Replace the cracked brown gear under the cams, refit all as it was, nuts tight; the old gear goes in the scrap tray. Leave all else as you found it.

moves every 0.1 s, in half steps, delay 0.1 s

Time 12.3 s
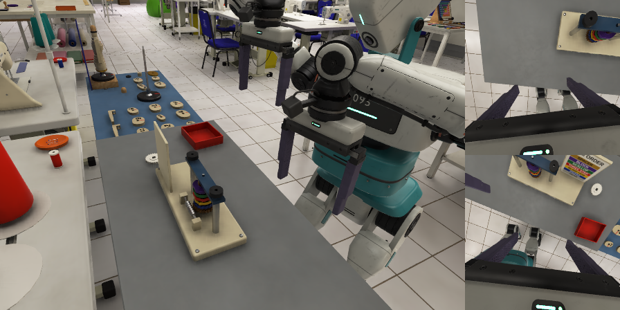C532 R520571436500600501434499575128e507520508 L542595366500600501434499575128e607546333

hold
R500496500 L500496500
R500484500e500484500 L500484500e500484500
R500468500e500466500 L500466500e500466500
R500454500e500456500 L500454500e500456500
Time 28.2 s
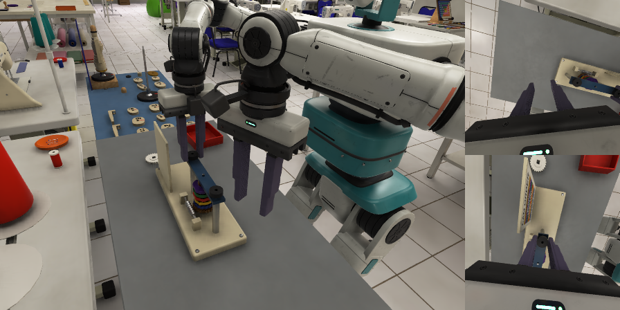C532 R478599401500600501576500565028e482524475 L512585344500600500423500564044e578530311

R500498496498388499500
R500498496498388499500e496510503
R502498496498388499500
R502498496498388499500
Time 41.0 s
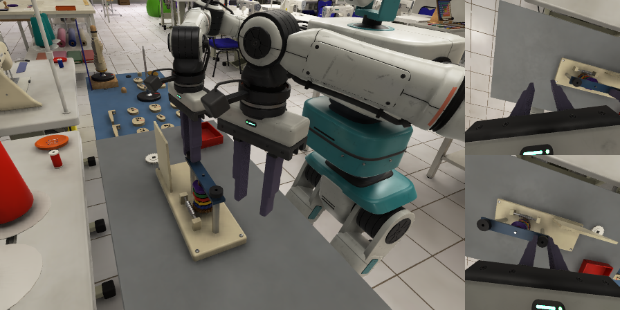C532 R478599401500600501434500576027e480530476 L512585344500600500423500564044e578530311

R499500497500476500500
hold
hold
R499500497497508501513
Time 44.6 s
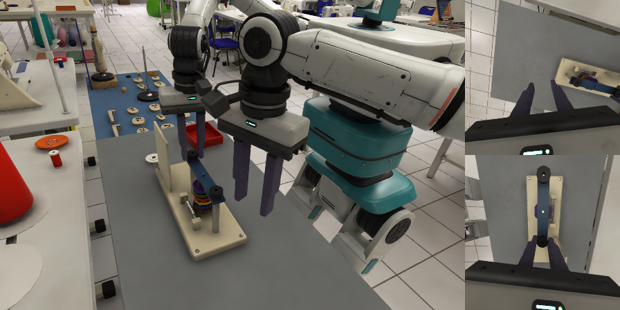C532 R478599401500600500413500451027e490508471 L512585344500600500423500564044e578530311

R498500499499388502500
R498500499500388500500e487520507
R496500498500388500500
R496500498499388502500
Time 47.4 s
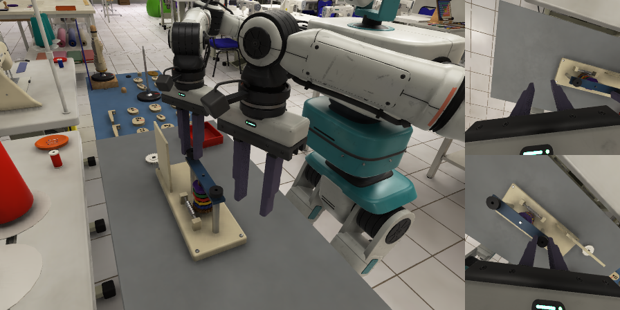C532 R478597401500600500416500554027e480530476 L512585344500600500423500564044e578530311

hold
R500498500 L499500502
R500482500 L490500515
R501468503 L475502532
R505466512500504500500 L457504555
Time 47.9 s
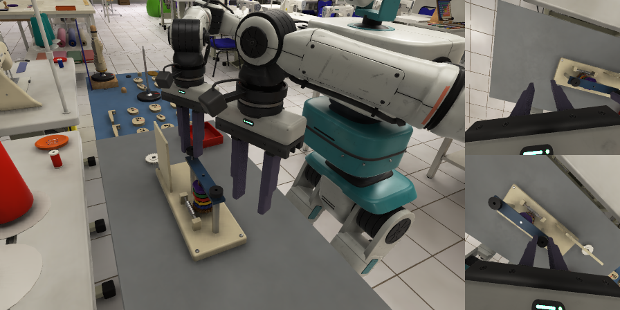C532 R478593401500600500416500554027e481528476 L510585348500600500423500564044e575530313

R510476525500508500500 L446506573
R520502546500516500500 L440510580
R531526564501522498500 L443514574
R537538579501528498500 L461522552
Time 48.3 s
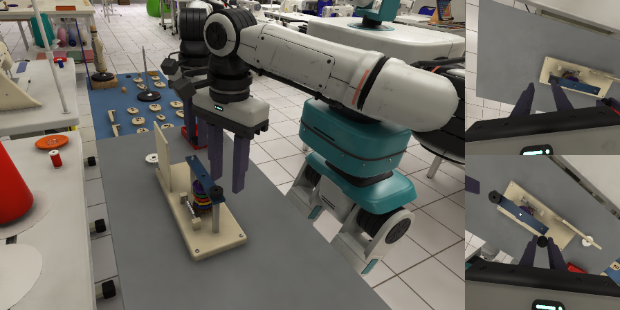C532 R482593410499600500422500563027e480528486 L497587364501600500423500564044e560530323

R539542584501530498500e502510581 L480528526
R540544585501530498500e506510581 L494520508
R542544586501530498500
R541544588501530498500
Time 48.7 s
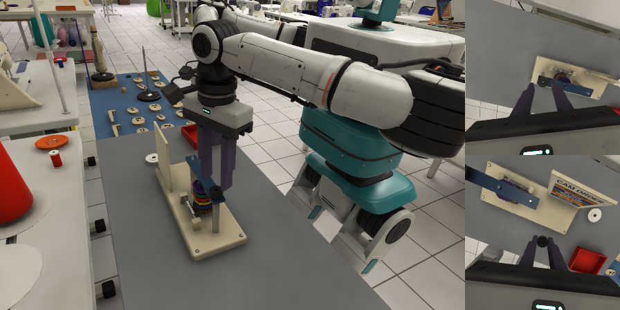C532 R491603429499600499439500579027e481531504 L495591367500600500423500564044e557532326

R540546587501530498500
R539548584501530498500
R537552579501532498500
R528566556503532499500
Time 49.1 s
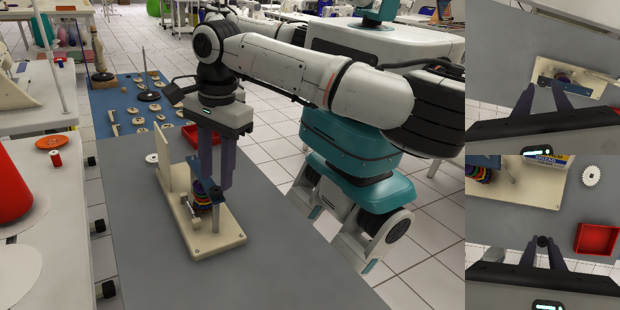C532 R499613447500600499459501591027e487537521 L495591367500600500423500564044e557532325

R516578535503530499500e507530521
R508574515501524498500
R502560505500518500500
R500542500499510502500
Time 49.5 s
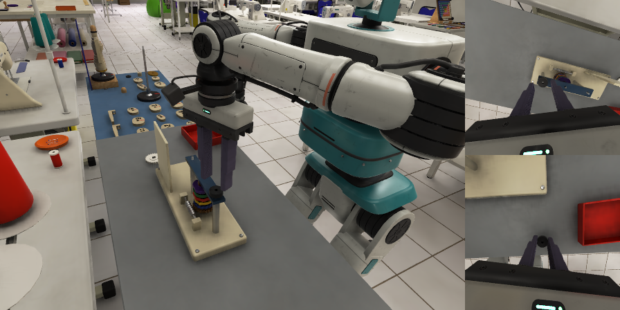C532 R501629452500600500477500597027e487544523 L495591367500600500423500564044e557532325

R498524499
hold
R500502500
hold
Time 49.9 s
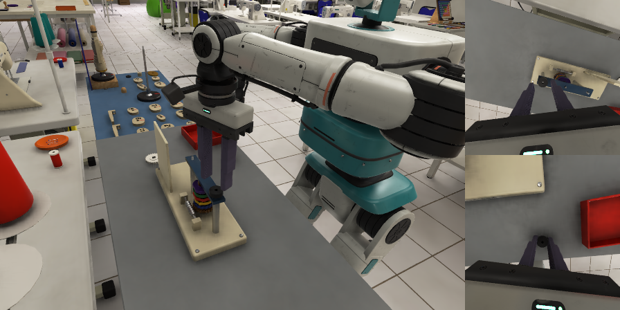C532 R501632452500600500478500598027e487545523 L495591367500600500423500564044e557532325

hold
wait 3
R500500500500500500517 L499508502500508500500
L498518504498516499500
L500528504498522499500
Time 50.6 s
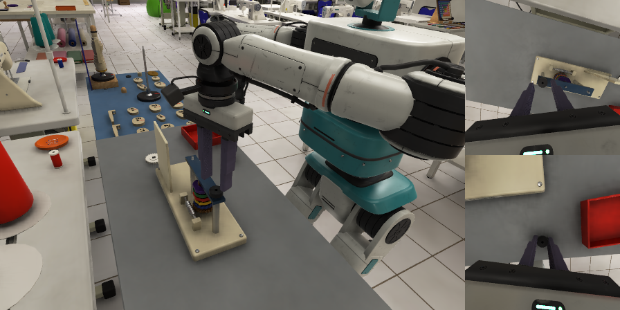C532 R501632452500600500478500598027e487545523 L495592367500600500426500567044e557532326

L501532503500526500500
L500530500500524500500
R500498500 L500524500500518500460
R500484500 L500512500500510500460
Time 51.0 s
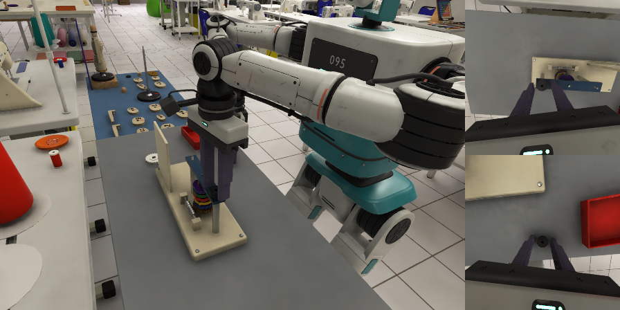C532 R501632452500600500478500598044e487545523 L495598368500600500438501579044e556535325

R498464499500502500500 L500504500500504500460
R494440495500508500503 L500500500500500500467
R487424489501518498500 L498500504502492501500
R478424480501542498500e497462487 L498500504501454503500e503490499
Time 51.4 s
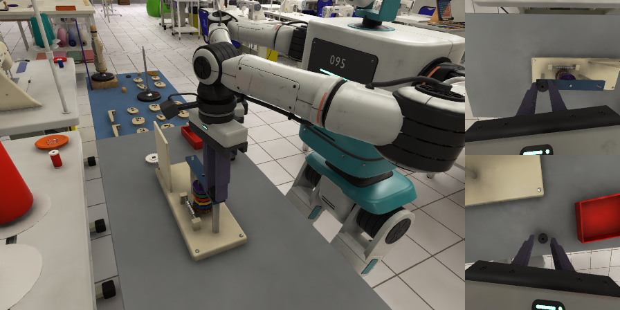C532 R501622451500600500482500598044e488542524 L495599368500600499440501580028e556536325

R471434472500566500500e494460477 L498500504501412503500
R467438468500576500500 L498500504502392501500
R465438467500578500500 L498500504502388501500
R464440464500578500500 L498500504501388503500
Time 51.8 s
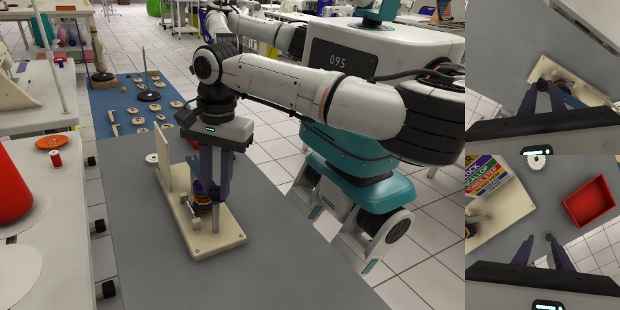C532 R494607445500600500530500595047e487534520 L495599368500600499404501529028e556534325

R462440463500576500500 L499500502501388503500
R463440466500574500500 L499500502501386503500
R468444471500568500500e498466472 L499500502501386503500
R476458477498554499500e501470476 L499500502501388503500
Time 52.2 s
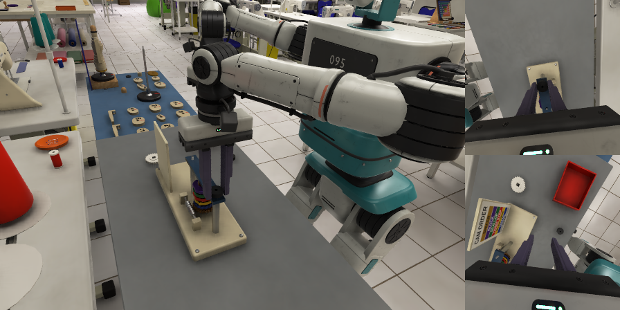C532 R486592436500600500581500559047e485526512 L495599368501600500421501439028e556533326

R484474483500536500500 L499500502499390502500
R490488493500518500500 L499500502499390502500e504482502
L499498502498388504500
L501498503499388502500
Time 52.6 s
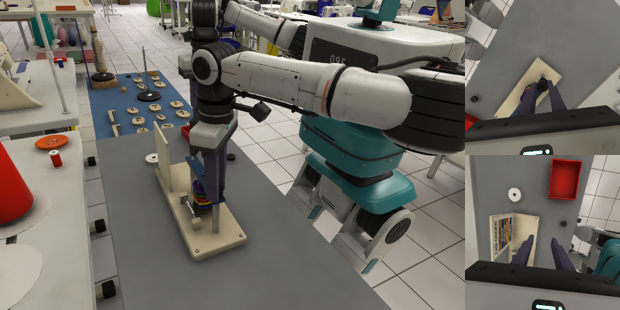C532 R483589434500600500590499544047e485524509 L495599368500600500492500400028e557530326

R500500500 L501498503499388502500
L501498503499388502500
L500498504499388502500
L500498504500390500500
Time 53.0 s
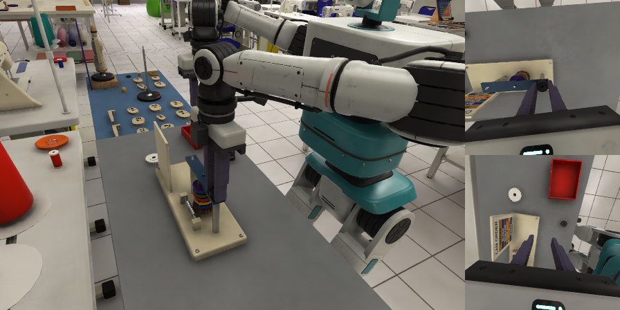C532 R483589434500600500589500545047e485524509 L495599367500600500569500428028e557528326

L500498504500390500500
L500498504500388500500e501480507
L500498504500388500500
L500498504500388500500
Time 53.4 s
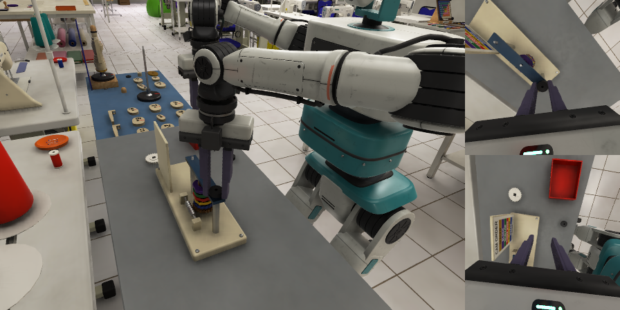C532 R483589434500600500589500545047e485524509 L495599367500600500600500503028e558524327

L500498504500396500500
L498498504500436500500
L498498504500478500500
hold
